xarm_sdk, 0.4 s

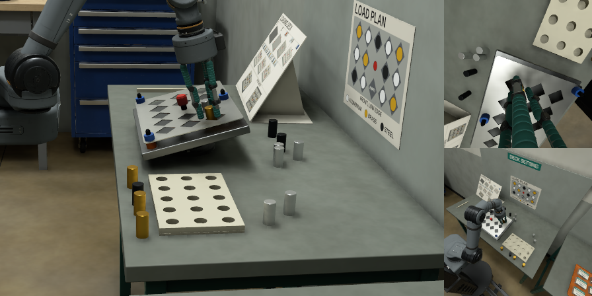R 528 -57 959, 26 0 -97, -44 -89 -11, 35. Base. Camera 224 -1792 1483, 18 93 -33, 98 -18 5
arm.set_servo_cartesian([527.8, -57.4, 958.6, -173.3, -13.4, -27.8])
arm.set_gripper_position(229)
base.move(0.0, 0.0, 0.0)

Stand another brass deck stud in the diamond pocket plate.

arm.set_servo_cartesian([517.2, -60.4, 990.6, -173.3, -13.3, -27.8])
arm.set_gripper_position(249)
